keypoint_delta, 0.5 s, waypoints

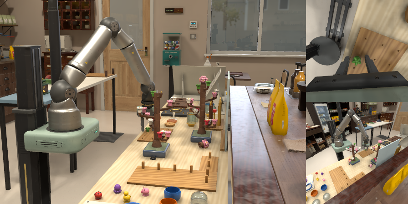R -26 502 1800, 0 100 1, 98 0 22, 44. Camera 526, 0 19 98, 100 0 0

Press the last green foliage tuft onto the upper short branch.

R500491500543500510457500490
